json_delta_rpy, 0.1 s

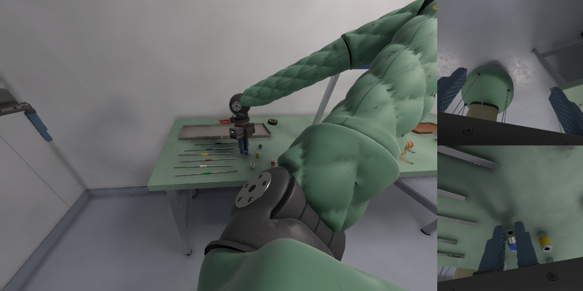R 260 -617 833, -23 11 -97, -42 -91 0, 15. L 636 -90 1041, 0 0 -100, 0 -100 0, 110. Camera 100 -83 1230, 40 -72 -56, -88 -48 0

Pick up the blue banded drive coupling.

{"right": {"position": {"x": 4.8, "y": 3.9, "z": 21.7}, "rotation": {"roll": -0.1, "pitch": -0.1, "yaw": 1.0}, "grip": 0.00}, "left": {"position": {"x": -0.2, "y": 0.7, "z": 0.2}}}
